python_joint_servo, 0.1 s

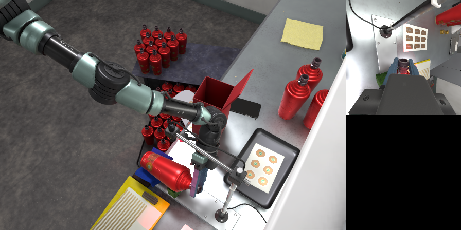R joints 46 71 -120 38 66 -77 60, 448 -372 111, -31 -53 -79, -69 -45 57, 28. Torso joints 851. Camera 363 -637 973, 6 54 -84, 98 -19 -5
arm.servo_j([0.810, 1.246, -2.091, 0.672, 1.159, -1.347, 1.046])
arm.gripper.move(0.028)
torso.move(0.851)

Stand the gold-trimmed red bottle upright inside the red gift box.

arm.servo_j([0.852, 1.294, -2.088, 0.799, 1.148, -1.425, 1.153])
arm.gripper.move(0.023)
